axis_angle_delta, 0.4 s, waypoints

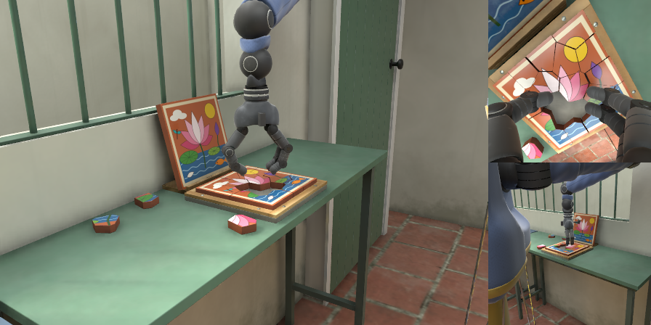R 640 -323 860, 0 0 -100, -98 -19 0, 54, tips 0 -39 165, 15 38 166, -15 38 166. Base. Camera 753 711 1189, -7 -96 -28, -100 8 -2

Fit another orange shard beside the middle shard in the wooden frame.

position: 4.4 16.1 -0.2; rotation: 0.00 -0.02 1.00 23.5; gripper: 5.5; thumb: 0.0 -0.1 0.0; index: 0.0 0.0 0.0; middle: 0.0 0.0 0.0
